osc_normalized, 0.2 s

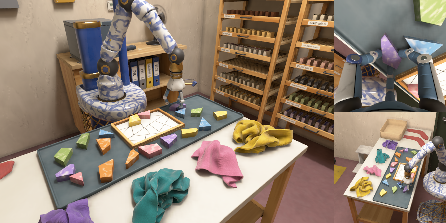R 356 221 33, 0 0 -100, 39 -92 0, 41, tips 0 -28 146, 25 14 146, -25 14 146. Base. Camera 1124 -415 531, -70 53 -48, 60 80 -1

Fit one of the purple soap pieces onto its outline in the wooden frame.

[0.000, 0.001, 0.018, 0.000, 0.000, 0.000, 0.63, 0.000, 0.000, 0.000, 0.000, 0.000, 0.000, 0.007, 0.001, -0.004, 0.000, 0.000, 0.000]
